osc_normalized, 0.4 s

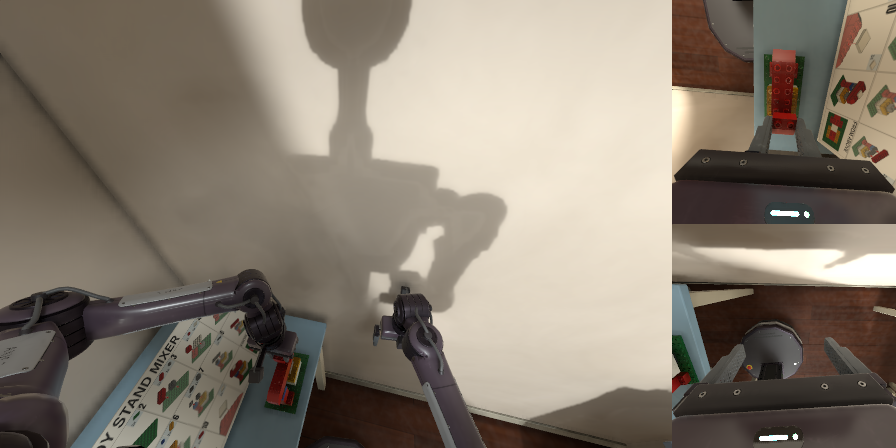R 421 -139 147, 0 0 -100, 0 -100 0, 110. L 347 185 173, -1 0 -100, 10 99 0, 30. Base. Camera 139 9 872, 73 8 -68, 10 -99 0

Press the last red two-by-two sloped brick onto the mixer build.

[-0.003, -0.001, 0.001, 0.000, 0.000, 0.000, -1.00, 0.058, -0.029, -0.050, 0.002, -0.006, 0.036, 0.66, 0.000, 0.000, 0.000]
